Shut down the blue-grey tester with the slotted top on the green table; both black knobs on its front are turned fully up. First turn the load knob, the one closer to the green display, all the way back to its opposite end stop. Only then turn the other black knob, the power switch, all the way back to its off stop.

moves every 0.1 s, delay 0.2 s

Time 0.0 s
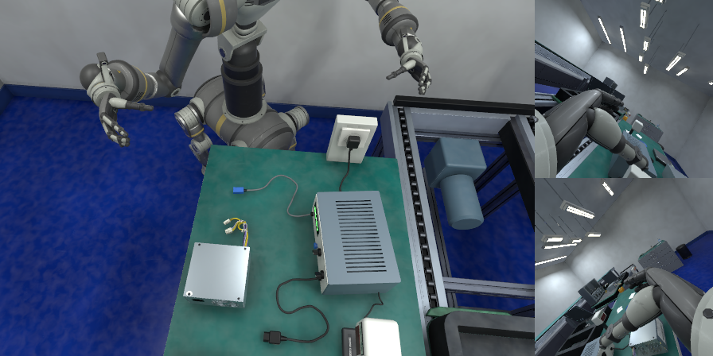C558 R423639376594508467468488406080t513490603i518589604m503590605r489590602l476588586e412693467 L594662435428507431436533569081t513510603i518411604m503411605r489410602l476412586e591660556

hold
R501504499e496499504 L500505500e503499500
R502512498501500501500e491501510 L501515499501500501500e509499499
R502518498e491504512 L501521499e513503499
R501517499e495507510 L501518499e512505500
R499511502e499506507 L500508500e510501501
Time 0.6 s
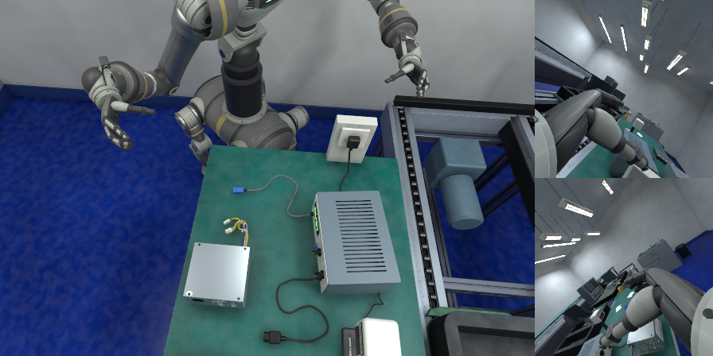C558 R423643376594509467468489406080t513490603i518589604m503590605r489590602l476588586e410693469 L594667435428507431436531570081t513510603i518411604m503411605r489410602l476412586e593659556

R497502503499500499500e500502504 L498498502499500499500e507495501
R498499502499500499500e500500502 L498496502499500499500
hold
hold
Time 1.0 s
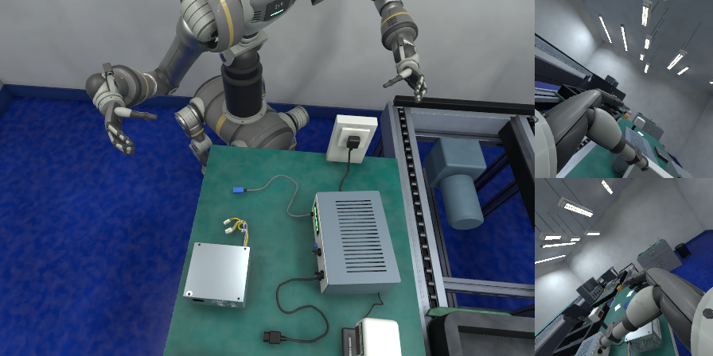C558 R423647376594508466468488406080t513490603i518589604m503590605r489590602l476588586e409695472 L594669435428507431436532570081t513510603i518411604m503411605r489410602l476412586e597660556

hold
hold
Rr500498500
R500500500i501500500m501500500r500479500l501492504
Ri502500500r501453487l503466504
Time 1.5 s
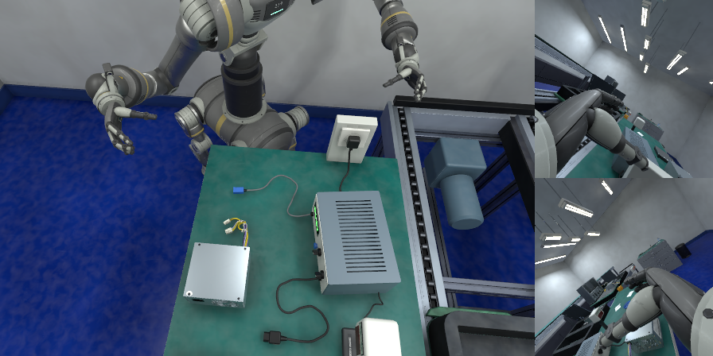C558 R423647376594508466468488406080t513490603i518589604m503590605r489590602l476588586e409695472 L594669436428507431436532569081t513510603i518411604m503411605r489410602l476412586e597659556

Rm502500500r502449465l506447486
Rr502465454l505455465
Rr501489468l503477463
Rr501499485l500497477
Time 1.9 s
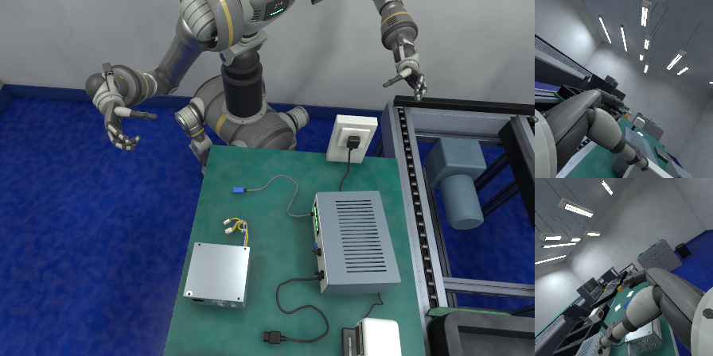C558 R423647376594508466468488406080t513490603i520589604m505590605r491539581l481544584e409695472 L594669435428507431436532570081t513510603i518411604m503411605r489410602l476412586e597659556

Rr500500496l500500493
R502501500500499499500t500502501i500495501m500498500r500499497l500500496
R510506499503497496500t500505501i500492501m500494500
R521513498506496493500t500508501i500489501m500491500r500500499
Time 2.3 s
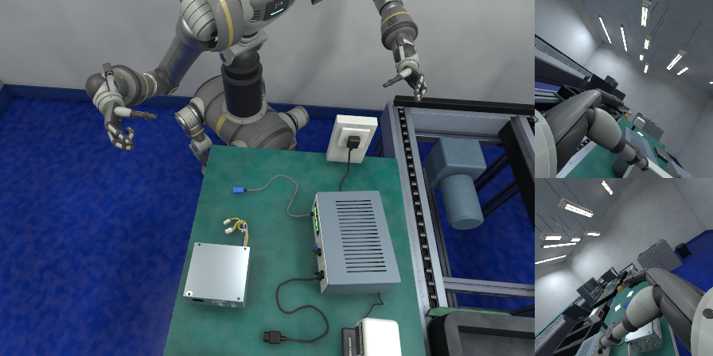C558 R423647376594508467468488406080t513489603i520589604m505590605r492534557l482533553e409695472 L594669435428507431436532570081t513510603i518411604m503411605r489410602l476412586e597659556

R531518497508494491500t500510501i500489500m500490500
R539521495510492489500t500511500i500489500m500489500
R543523492512492489500t500511500i500489500m500489500
R545524490513493490500t500511500i500496500m500489500
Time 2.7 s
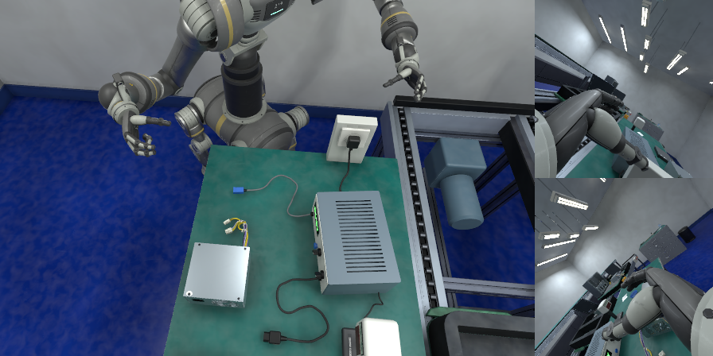C558 R434653375597500475475501403066t513499605i520576605m505580605r492534555l482532551e412697473 L594669436428507431436532569081t513510603i518411604m503411605r489410602l476412586e597659556

R545524488512493492500t500505500i500496500m500495500
R545524486512493493500t500504500m500495500e495499490
R544523483512494495500t500503500i500497500m500498500l501500499e491498485
R543523481511495498500t501518497i500491499m500491498r500500498l501501498 L500500500
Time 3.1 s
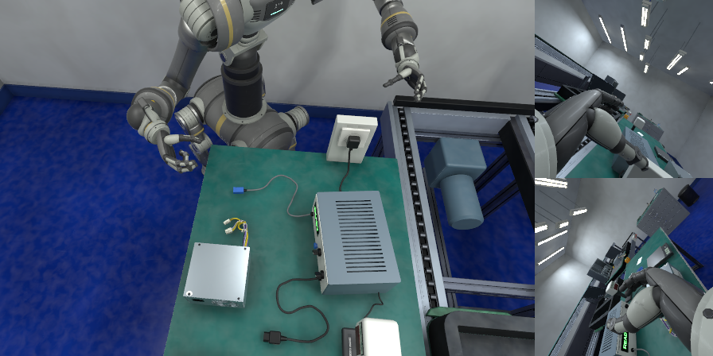C558 R454663371598488485487522403046t513509605i520568605m505569605r492534555l482532551e417700471 L594669435428507431436532569081t513510603i518411604m503411605r489410602l476412586e597659556

R543522479510495500500t500502500i500499500m500499500r500501500l500500499
R542521477510495501500r500500501
R541520475509495503500r500500501l500500501
R540520474508495506500e512503459
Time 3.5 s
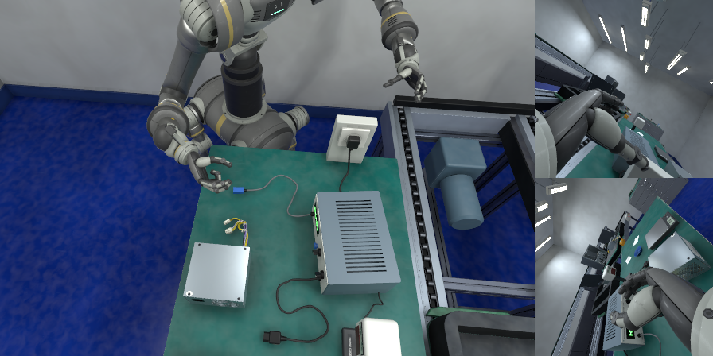C558 R473673362599487491497538407032t513518604i520563605m505564605r492534555l482533549e416701461 L594670435428507430436532570081t513510603i518411604m503411605r489410602l476412586e597660556

R539520472507494508500e514500456
R538520469505493510500e513496453
R537519468504493512500e513492450
R535519467503492513500e515488450
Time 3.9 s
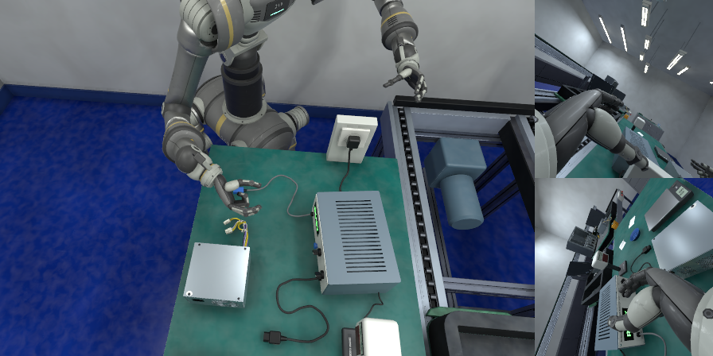C558 R491682350600497499501548412041t513513605i520566605m505566605r492534556l482533550e421702443 L594669435429507430436532569081t513510603i518411604m503411605r489410602l476412586e597660556

R533518465501491514500e518484450
R529517467500491515500e520481452
R524515471499492515500e519481458
R520512475498492513500e518483466
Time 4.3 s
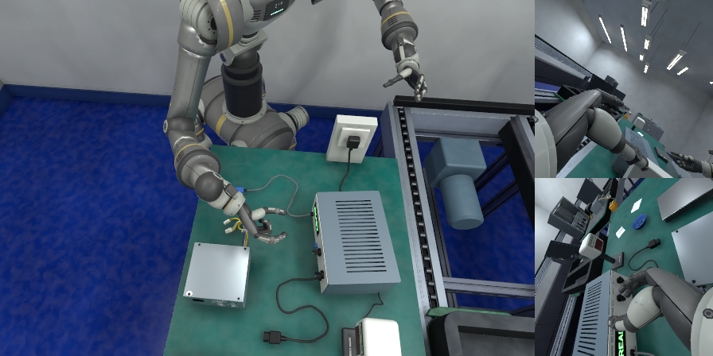C558 R506691335598517513502551414041t513513605i520566605m505566605r492534556l482533550e428697421 L594669435428507430436532569081t513510603i518411604m503411605r489410602l476412586e597659556

R514509481498494509500
R509505488499496506500
R504502495
hold
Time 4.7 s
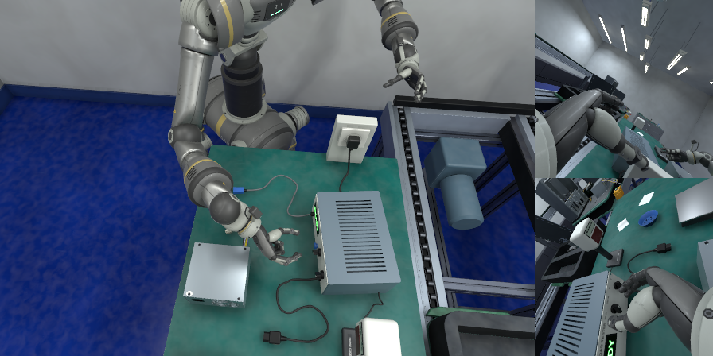C558 R514697325592533522503550413041t513513605i520566605m505566605r492534556l482533550e436689406 L594670435428507430436532569081t513510603i518411604m503411605r489410602l476412586e597660556

R500501500500500501500
hold
hold
R505511501t500503500i500498500m500498500
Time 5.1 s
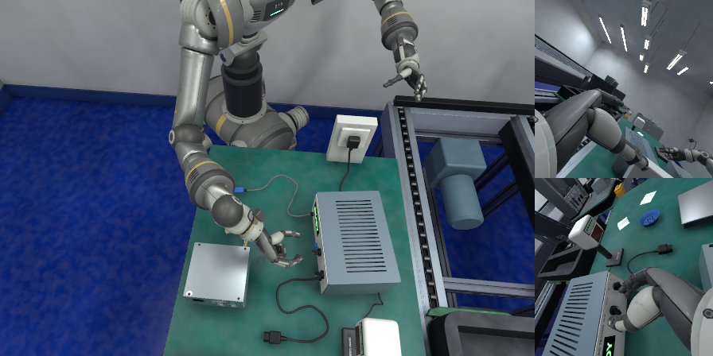C558 R514697325591535523503550413041t513513605i520566605m505566605r492534556l482533550e437688403 L594670435428507431436532569081t513510603i518411604m503411605r489410602l476412586e597660556

R511522502t500506500i500495500m500495500
R515526502t500506500m500495500
R516523502t500505500i500495500m500495500
R515519503t500504500i500494500m500495500
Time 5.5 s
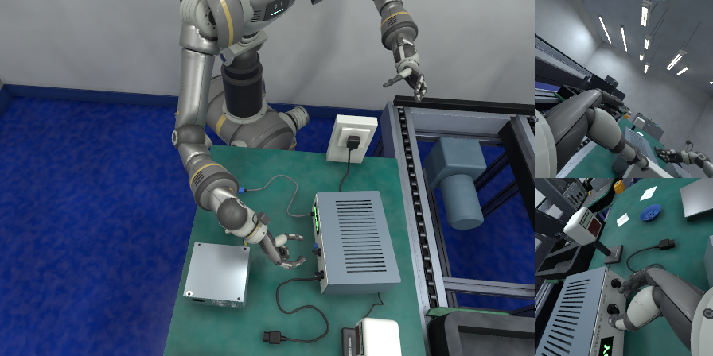C558 R518704325591535523503550414034t513516605i520563605m505563605r492534556l482533550e439689404 L594670435428507431436532570081t513510603i518411604m503411605r489410602l476412586e597660556

R514515504500501500500t500504500m500495500e513506505
R511510503t500504500i500494500m500495500
R509505502499500500500t500505500i500494500m500495500
R505502501497500500500t500505500i500494500m500495500
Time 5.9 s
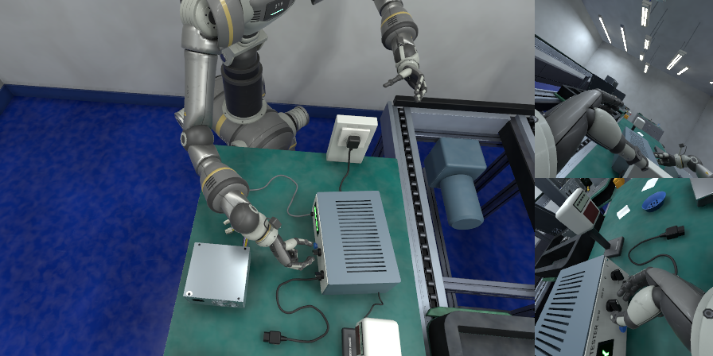C558 R524712327591535523502550414023t513521605i520557606m505557605r492534556l482533550e444691406 L594669435428507431436532570081t513510603i518411604m503411605r489410602l476412586e597660556

R502501501495500500500t500505500i500494500m500495500
R501500501492500499500t500505500i500499500m500495500
R501500501490500499500t500505500m500495500
R500499501486500500500t499505500m500495500
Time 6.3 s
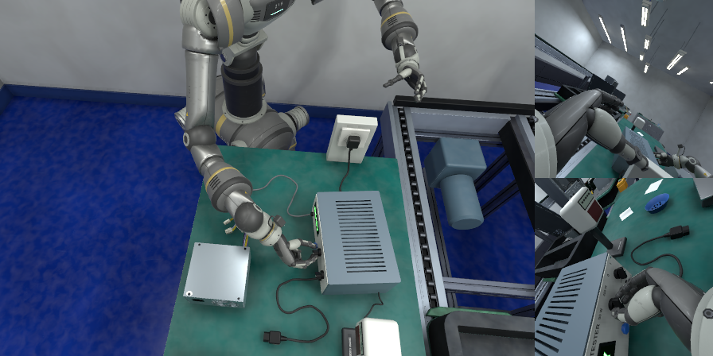C558 R526712327591536521502545411012t513526605i520552606m505551605r492534556l482533550e446692407 L594670435428507431436532570081t513510603i518411604m503411605r489410602l476412586e597660556

R500499502483500500500t499505500m500500499
R501499502483500502500t500505499
R501499501483499504500t500506500
R501498501483499505500t500505498i500494498m500495499
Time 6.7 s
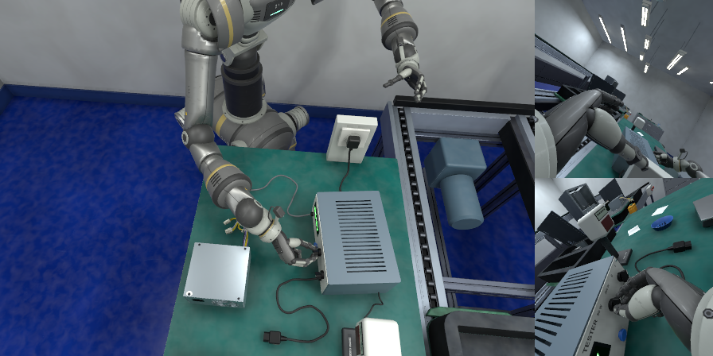C558 R526713327591540512502524403007t513532605i520553606m505549606r492534556l482533550e444695411 L594670435428507431436532570081t513510603i518411604m503411605r489410602l476412586e597660556

R500498502483500505500t501510496i499491497m500493498r500500498l500500498e499505508
R501499502483500506500t501508496l501500498
R501499502484500506500t501510496r500500497
R500499502484501505500t500512496i499491497l501500498
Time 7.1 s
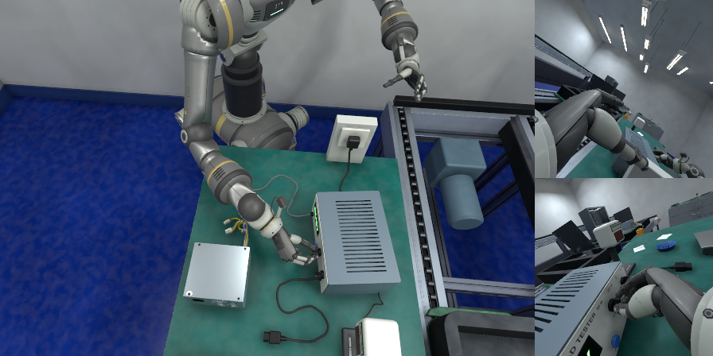C558 R526712327587550501502498400005t513532605i520553606m506548605r492534555l482533549e442697414 L594670435428507431436532570081t513510603i518411604m503411605r489410602l476412586e597659556

R500499502483501505500t501513495i499490497m499494497r500500498
R500499502483501505500t500512496i499492498m499495498r500500498l500500498
R501500502483502505500t501511496r500500498l500500498
R500500502483503505500i499494498r500500498
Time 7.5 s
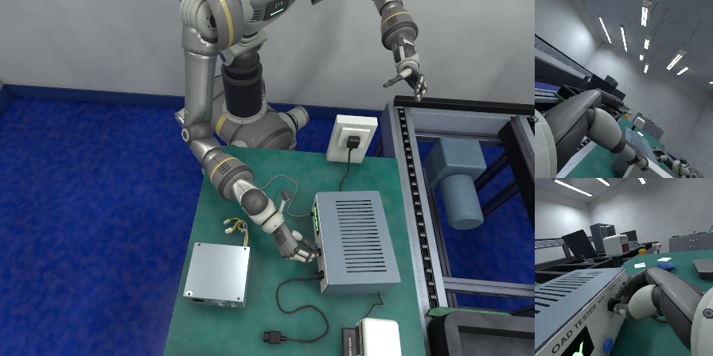C558 R526712327582556487502473404004t513532605i520551605m505547605r492534552l483533547e442699417 L594670435428507431436532570081t513510603i518411604m503411605r489410602l476412586e597660556

R500500502483503505500i499496499r500500498l500500498
R500500501484503505500
R500500501484503505500t502512496r500501498l500501498
R500500501483504504500t502514495m500495498
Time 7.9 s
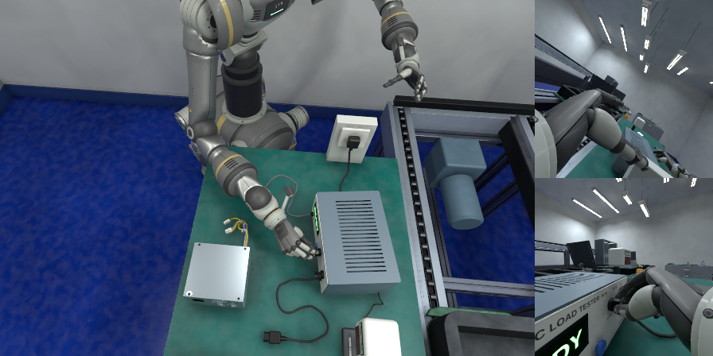C558 R526712328577556469502450414004t512531605i520549605m505547605r492533550l482533545e445702423 L594670435428507431436532570081t513510603i518411604m503411605r489410602l476412586e597660556

R501500501484504504500t502516494m500495497
R501500501491502502500t502517493i500497499m500495497r500501499l500501499
R500499500497501500500t501516494i500498499m500495498
Rt501516494i500496499
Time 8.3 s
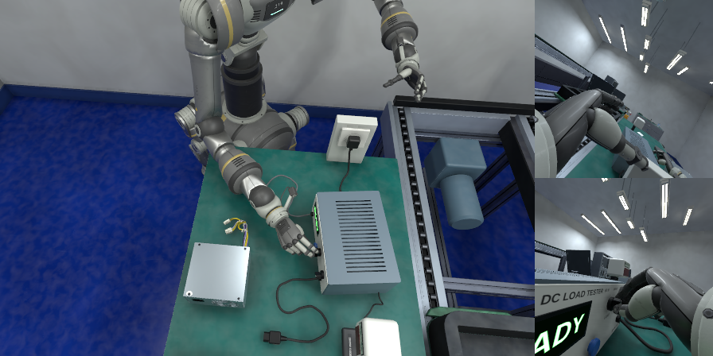C558 R526712328571552452502431428003t513531605i519549605m505546605r492534548l482534543e449705428 L594669435428507431436532570081t513510603i518411604m503411605r489410602l476412586e597660556

R500499499500500500500m499494498r499501499
R500499499501500500500t501513496i499497499m499496498
R499498499506498498500t500504498i499499499m500499499r500501500
R498497499512497497500t500500499i500501500m501501500r501499501e492497493
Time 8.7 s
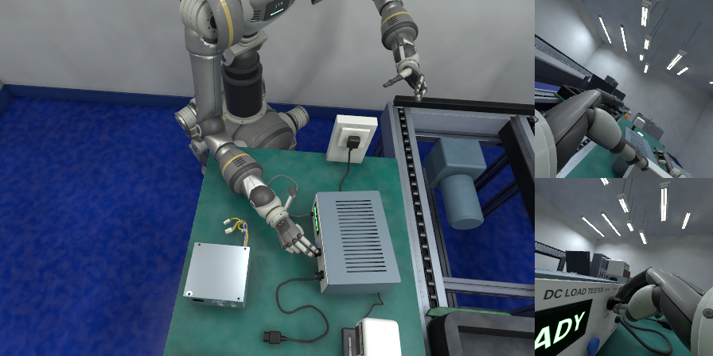C558 R526713328571552452502430428003t513532605i520549605m505546605r492535547l482535543e450705429 L594669435428507431436532569081t513510603i518411604m503411605r489410602l476412586e597659556

R494495499515497496500t500499500m501502500
R492493500516496496500i500502500
R491493498517496495500t500501500i500502500m500502500
R492494495518497495500t500499499i500504500m500504500
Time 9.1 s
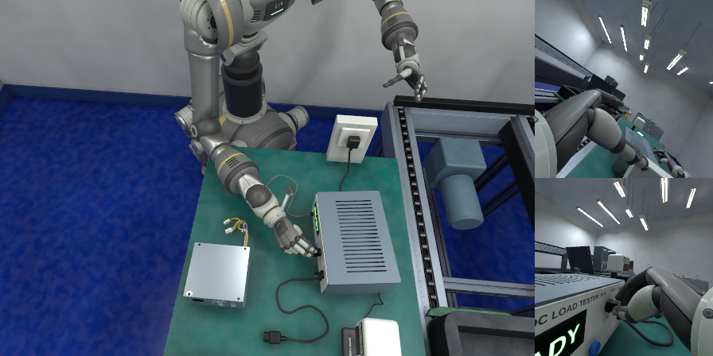C558 R525711328575555464501444417007t513528605i520549605m506547604r492535548l482535543e447704427 L594670435428507431436532569081t513510603i518411604m503411605r489410602l476412586e597660556

R494494491517498495500t500493499i500507500m500508500r500500502l500499503
R495494489517498495500t500490500i500510501m500510501
R496496487517498495500t500490500i500509500m500510501r499499505l500499505e498489480
R497496485517498495500i500505500r499499503e501488480
